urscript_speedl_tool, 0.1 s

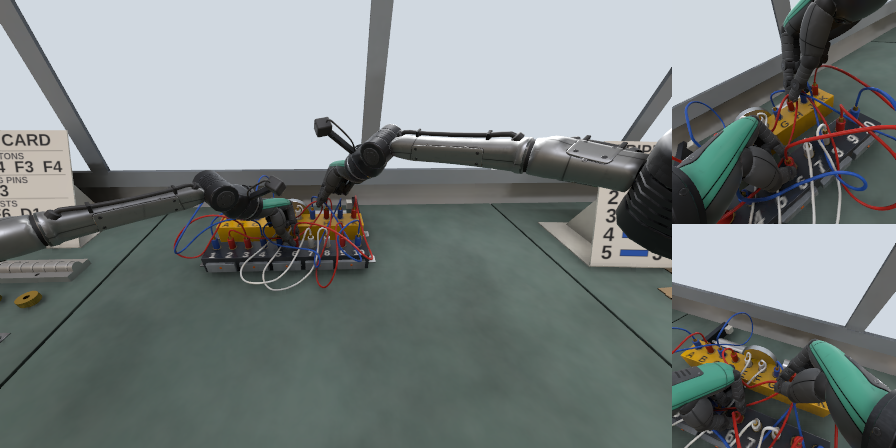R -34 287 505, -49 87 -2, -5 0 100, 0, tips 15 41 125, 17 51 125, 7 45 62, -10 43 56, -22 42 51. L -96 362 457, 36 93 -3, -22 5 -98, 5, tips 14 -27 125, 17 -50 125, 7 -45 63, -10 -43 56, -22 -42 51. Base. Camera 429, 1 58 82, 100 -1 0

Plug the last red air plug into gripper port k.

speedl(in_tool([0.000, 0.000, 0.000, 0.00, 0.00, 0.00]), a=5) # right
rq_move(254) # right
set_thumb([0.000, 0.000, 0.000]) # right
set_index([0.000, 0.000, 0.000]) # right
set_middle([0.000, 0.000, 0.000]) # right
set_ring([0.000, 0.000, 0.000]) # right
set_little([0.000, 0.000, 0.000]) # right
speedl(in_tool([0.014, -0.012, -0.037, 0.00, 0.00, 0.00]), a=5) # left
rq_move(255) # left
set_thumb([0.000, 0.000, 0.000]) # left
set_index([0.000, 0.000, 0.000]) # left
set_middle([0.000, 0.000, 0.000]) # left
set_ring([0.000, 0.000, 0.000]) # left
set_little([0.000, 0.000, 0.000]) # left
set_base([0.000, 0.000, 0.00])
